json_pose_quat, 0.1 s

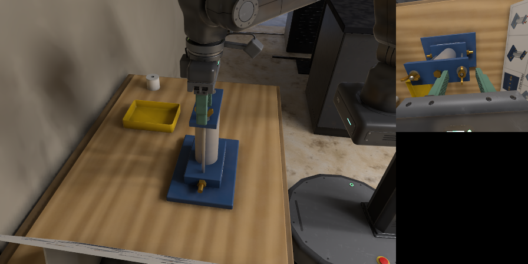R 620 357 1046, 0 0 -100, 9 100 0, 56. Base. Camera 592 883 1408, 6 -78 -62, -100 -8 0
{"arm": {"position": [0.620, 0.357, 1.046], "rotation": [0.001, 0.047, 0.999, -0.002], "gripper": 0.056}, "base": [0.000, 0.000, 0.000]}

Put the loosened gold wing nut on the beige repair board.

{"arm": {"gripper": 0.016}}
